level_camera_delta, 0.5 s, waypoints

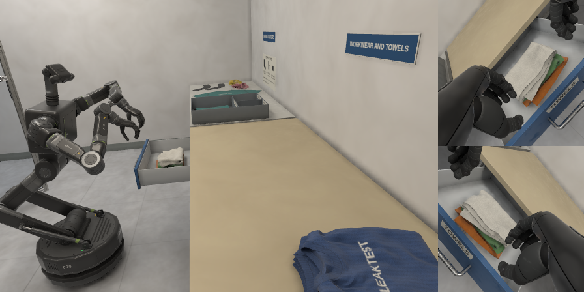R -541 555 1583, 10 99 4, 90 -11 43, 31, tips 15 24 124, 21 69 125, 4 70 125, -12 70 122, -28 72 109. L -558 544 1758, 5 100 -1, -97 5 22, 30, tips 15 -25 124, 21 -69 125, 4 -69 125, -12 -69 121, -28 -71 109. Base. Camera 1458, -2 37 93, 100 6 0

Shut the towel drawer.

R442612562518527447499t500501500m500500500r500499500l500499500 L500500500500500500500t500500500i500500501m500499500r500500500l500500500 B500500500
